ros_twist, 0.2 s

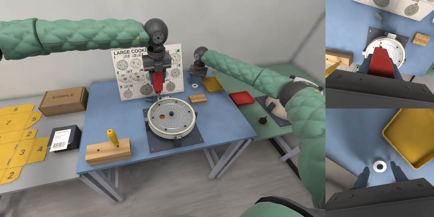R 912 -379 35, -1 0 -100, -52 -86 0, 60. L 687 -87 266, 1 -1 -100, 6 -100 1, 42. Base. Head -10 48. Camera 150 -19 686, 65 -11 -75, -17 -99 0

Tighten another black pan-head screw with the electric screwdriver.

right_twist: {linear: {x: -0.013, y: 0.003, z: 0.015}, angular: {x: 0.00, y: -0.01, z: 0.00}}
right_gripper: {position: 0.060}
left_twist: {linear: {x: -0.194, y: 0.099, z: 0.050}, angular: {x: 0.00, y: 0.00, z: 0.00}}
left_gripper: {position: 0.032}
cmd_vel: {linear: {x: 0.000, y: 0.000}, angular: {z: 0.00}}
head: {pan: 0.00, tilt: 0.00}
